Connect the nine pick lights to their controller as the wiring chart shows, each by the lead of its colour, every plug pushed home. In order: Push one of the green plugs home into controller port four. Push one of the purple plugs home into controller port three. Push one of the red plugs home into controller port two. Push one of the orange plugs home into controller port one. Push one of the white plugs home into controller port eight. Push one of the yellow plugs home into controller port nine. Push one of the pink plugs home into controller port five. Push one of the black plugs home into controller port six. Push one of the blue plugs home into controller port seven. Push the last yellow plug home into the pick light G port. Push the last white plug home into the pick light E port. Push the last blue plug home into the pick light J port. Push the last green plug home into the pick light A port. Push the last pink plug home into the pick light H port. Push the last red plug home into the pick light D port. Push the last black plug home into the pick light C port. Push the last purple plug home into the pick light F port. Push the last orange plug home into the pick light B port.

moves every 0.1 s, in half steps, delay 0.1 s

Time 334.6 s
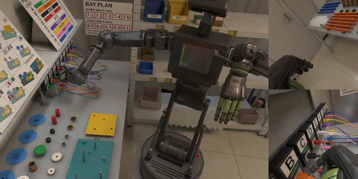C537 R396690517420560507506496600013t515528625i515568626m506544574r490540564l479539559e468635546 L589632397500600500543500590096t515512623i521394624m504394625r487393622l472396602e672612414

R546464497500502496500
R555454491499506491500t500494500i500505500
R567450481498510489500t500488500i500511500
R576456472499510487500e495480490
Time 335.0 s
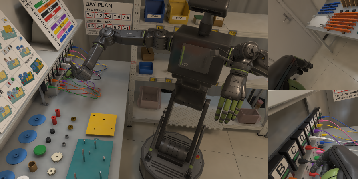C537 R407683516423563509509496600016t515525625i515569626m506544574r490540566l479539560e469632551 L589632398500600500543500590096t515512623i521394624m504394625r487393622l472396602e672612414

R561468475500506489500e495464479 Le498502499
R544478481500506494500e496456477 Le498502499
R536482486500506494500e499458476
R532482489500504494500e500456478
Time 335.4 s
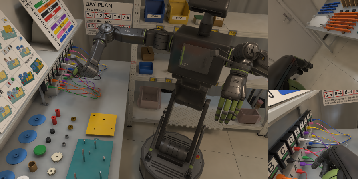C537 R420677511428569512513496599028t515517625i515577626m506544574r490540566l479539560e468625548 L589632397500600501543500590096t515512623i521394624m504394625r487393622l472396602e672612414

R532482489500504496500e501458477
R538482485498506493500e501464475
R549478480499506491500e503460471
R543478483500506494500e504462474
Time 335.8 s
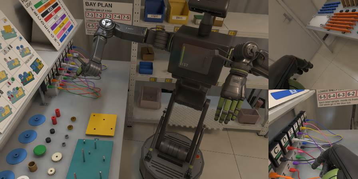C537 R427674508432572514516496599029t515517625i515577626m506544574r490540566l479539560e468617543 L589632398500600500543500590096t515512623i521394624m504394625r487393622l472396602e672612414

R523486492e503478482
hold
hold
hold
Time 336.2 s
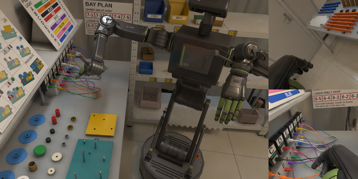C537 R432672506434573516518495598029t515517625i515577626m506544574r490540566l479539560e469612540 L589632397500600501543500590096t515512623i521394624m504394625r487393622l472396602e672612414

hold
hold
hold
hold
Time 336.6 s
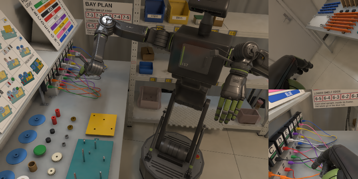C537 R431672506434573516518495598029t515517625i515577626m506544574r490540566l479539560e469612540 L589632398500600500543500590096t515512623i521394624m504394625r487393622l472396602e672612414

hold
hold
hold
hold
